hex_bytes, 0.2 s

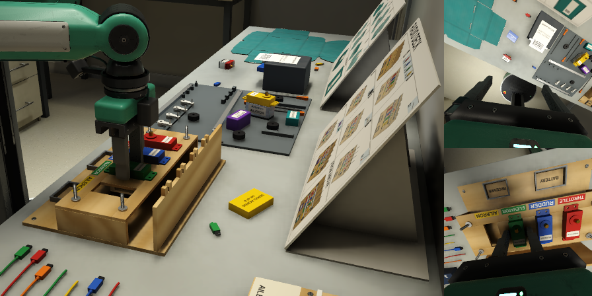R -133 368 701, 0 100 0, 29 0 96, 38. L 35 112 1408, 0 100 0, 0 0 -100, 110. Base. Camera 431, 1 43 90, 100 -3 0

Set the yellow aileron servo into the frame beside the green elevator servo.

7FC813745800800800A6E800800800800800800000800800800
